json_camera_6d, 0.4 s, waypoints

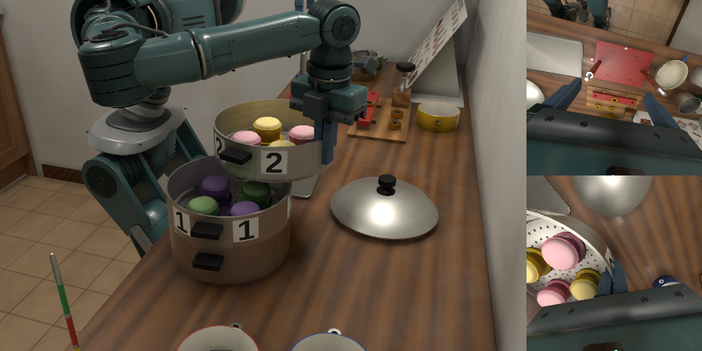R 99 -33 802, 0 87 49, 77 31 -55, 2. L 109 -434 1289, 0 87 49, 32 -46 83, 110. Base. Camera 552, 0 -87 -49
{"right": {"position": [0.099, -0.033, 0.802], "rotation": [0.632, -0.383, 0.673, 0.775, 0.308, -0.552], "gripper": 0.002}, "left": {"position": [0.109, -0.434, 1.289], "rotation": [-0.949, -0.157, 0.274, 0.316, -0.464, 0.828], "gripper": 0.110}, "base": [0.000, 0.000, 0.000]}

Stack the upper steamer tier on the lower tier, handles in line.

{"right": {"position": [0.050, -0.022, 0.777], "rotation": [0.411, -0.453, 0.791, 0.912, 0.213, -0.351], "gripper": 0.000}, "left": {"position": [0.109, -0.434, 1.289], "rotation": [-0.949, -0.157, 0.275, 0.316, -0.464, 0.827], "gripper": 0.110}, "base": [0.000, 0.000, 0.000]}
